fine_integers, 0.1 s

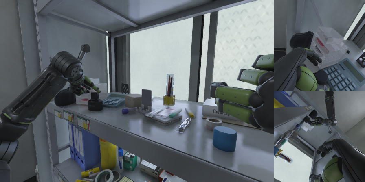R 344 36 1466, 92 39 9, -39 92 0, 54, tips 15 12 125, 24 81 126, 6 82 125, -10 40 66, -21 39 60. L 417 580 1419, 80 8 -59, 10 -100 0, 59, tips 15 -10 124, 24 -84 125, 6 -83 125, -10 -40 66, -21 -39 60. Camera 94 59 1494, 78 61 -14, 62 -79 0
34397,3637,146560,-2999,14578,3251,5410,1536,1227,12461,2395,8120,12561,633,8155,12513,-996,4023,6563,-2148,3880,5970,41665,57993,141925,-27603,-1340,-13994,5852,1473,-961,12428,2403,-8355,12501,637,-8272,12526,-974,-3993,6604,-2100,-3892,5950

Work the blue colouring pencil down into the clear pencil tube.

34392,3652,146556,-2991,14579,3259,5402,1543,1236,12463,2398,8116,12563,627,8195,12510,-999,4009,6529,-2092,3893,5920,41824,57915,140858,-27609,-1322,-13991,5324,1518,-1215,12414,2354,-8238,12512,637,-8088,12526,-979,-4031,6578,-2072,-3885,5956
